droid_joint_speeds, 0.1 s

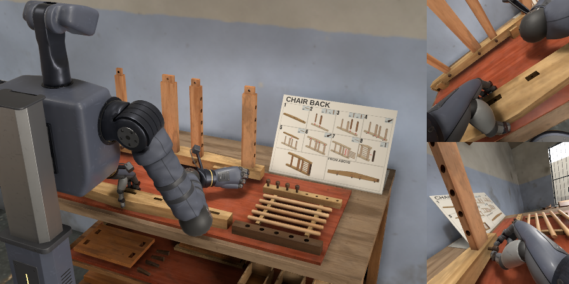R joints 11 22 -35 89 -56 -77 148, 588 -313 59, 87 -18 -47, -1 -94 34, 3, tips 15 34 124, 16 58 125, 6 45 63, -10 43 56, -22 42 51. L joints 51 21 -105 126 7 -98 108, 319 -2 36, 0 -9 -100, -100 1 0, 67, tips 15 -6 124, 21 -88 126, 4 -88 125, -12 -88 122, -27 -87 109. Torso joints 686. Base. Camera -985 -917 1000, 82 38 -43, 41 -91 -1

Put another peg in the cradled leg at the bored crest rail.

[0.00, 0.00, 0.00, 0.00, 0.00, 0.00, 0.00, 0.95, -0.004, -0.030, 0.005, -0.006, 0.032, 0.004, 0.000, 0.000, 0.000, 0.000, 0.000, 0.000, 0.000, 0.000, 0.000, 0.00, 0.00, 0.00, 0.00, 0.00, 0.00, 0.00, 0.46, 0.000, 0.000, 0.000, 0.000, 0.000, 0.000, 0.000, 0.000, 0.000, 0.000, 0.000, 0.000, 0.000, 0.000, 0.000, 0.000, 0.000, 0.000, 0.00]
